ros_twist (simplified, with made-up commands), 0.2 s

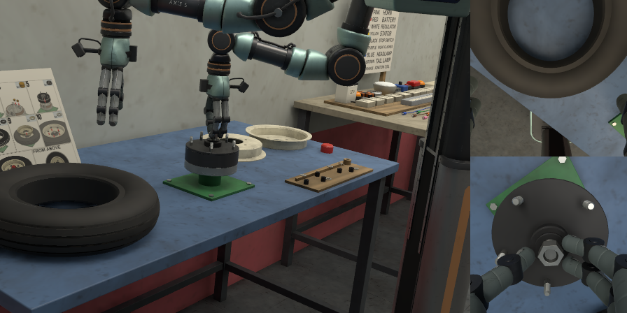R 429 -244 151, 0 0 -100, -36 93 0, 25, tips 0 -22 145, 12 21 146, -12 21 146. L 638 91 256, 0 0 -100, 0 -100 0, 126, tips 0 75 145, 12 -74 147, -12 -74 147. Base. Camera 451 1333 528, -5 -96 -27, -100 3 9

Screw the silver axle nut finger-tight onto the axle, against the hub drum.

right_twist: {linear: {x: 0.000, y: 0.002, z: 0.000}, angular: {x: 0.00, y: 0.00, z: 2.12}}
right_gripper: {position: 0.024}
right_thumb: {thumb_x: 0.000, thumb_y: 0.005, thumb_z: 0.000}
right_index: {index_x: 0.000, index_y: 0.000, index_z: 0.000}
right_middle: {middle_x: 0.000, middle_y: 0.000, middle_z: 0.000}
left_twist: {linear: {x: 0.000, y: 0.000, z: 0.000}, angular: {x: 0.00, y: 0.00, z: 0.00}}
left_gripper: {position: 0.126}
left_thumb: {thumb_x: 0.000, thumb_y: 0.000, thumb_z: 0.000}
left_index: {index_x: 0.000, index_y: 0.000, index_z: 0.000}
left_middle: {middle_x: 0.000, middle_y: 0.000, middle_z: 0.000}
cmd_vel: {linear: {x: 0.000, y: 0.000}, angular: {z: 0.00}}
